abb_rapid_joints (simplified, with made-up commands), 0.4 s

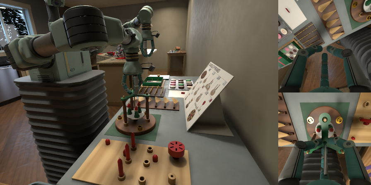R joints 102 20 -96 111 -112 101 -1, 422 -34 176, 0 0 -100, -51 -86 0, 20, tips 0 -15 145, 17 9 145, -17 9 145. L joints 126 55 -103 108 -108 124 -80, 423 297 322, 0 0 -100, -1 -100 0, 14, tips 0 15 147, 13 -8 147, -13 -8 147. Torso joints 385. Base. Camera 614 -660 401, -24 91 -33, 97 24 -4
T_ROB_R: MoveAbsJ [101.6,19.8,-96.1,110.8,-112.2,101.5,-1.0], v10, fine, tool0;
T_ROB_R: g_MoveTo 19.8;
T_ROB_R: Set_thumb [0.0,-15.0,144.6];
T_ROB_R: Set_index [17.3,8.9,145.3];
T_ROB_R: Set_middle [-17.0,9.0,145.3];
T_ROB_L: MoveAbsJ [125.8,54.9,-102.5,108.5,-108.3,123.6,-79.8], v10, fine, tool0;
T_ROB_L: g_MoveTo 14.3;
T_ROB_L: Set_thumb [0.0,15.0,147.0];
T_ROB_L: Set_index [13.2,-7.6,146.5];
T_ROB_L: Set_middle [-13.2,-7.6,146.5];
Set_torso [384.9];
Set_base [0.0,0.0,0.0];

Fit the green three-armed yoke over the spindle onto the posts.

T_ROB_R: MoveAbsJ [102.4,19.8,-95.7,110.6,-111.5,102.1,-1.5], v10, fine, tool0;
T_ROB_R: g_MoveTo 33.1;
T_ROB_R: Set_thumb [0.0,-26.0,146.5];
T_ROB_R: Set_index [22.2,13.2,146.2];
T_ROB_R: Set_middle [-22.5,13.2,146.1];
T_ROB_L: Set_thumb [0.0,14.8,146.9];
T_ROB_L: Set_index [12.9,-7.7,146.4];
T_ROB_L: Set_middle [-12.9,-7.7,146.4];
Set_base [-0.1,0.0,0.0];
